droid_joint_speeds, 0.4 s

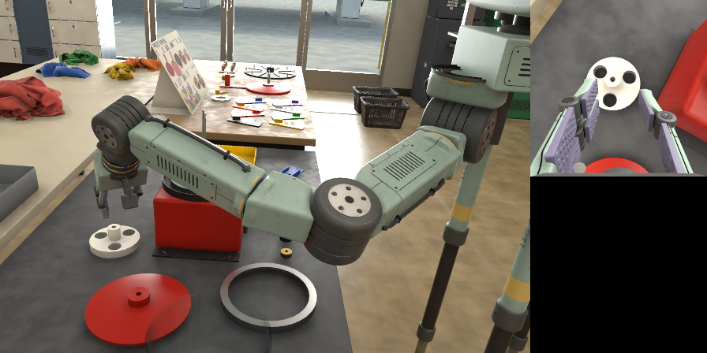R joints -53 78 73 81 -95 -78 36, 863 32 125, 26 -48 -84, -88 -48 1, 45. Torso joints 615. Base. Camera 568 794 554, 1 -91 -42, -100 -4 6

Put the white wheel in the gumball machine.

[0.06, -0.08, 0.03, -0.11, 0.06, 0.06, 0.09, 0.62, 0.000, 0.000, 0.000, 0.000]
